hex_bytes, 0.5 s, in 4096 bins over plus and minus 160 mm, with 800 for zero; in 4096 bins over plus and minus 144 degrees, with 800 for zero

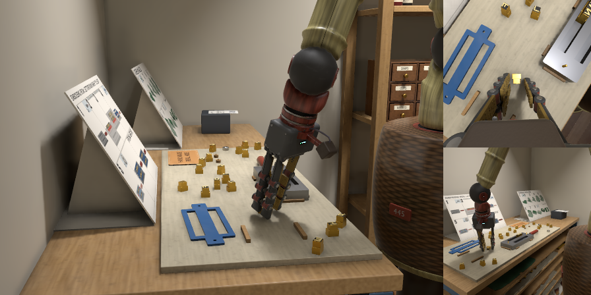R 94 318 900, -22 94 25, 74 0 68, 31. Base. Camera 1197, 0 22 97, 100 1 0

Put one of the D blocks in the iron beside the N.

800800800800800800E24800800800
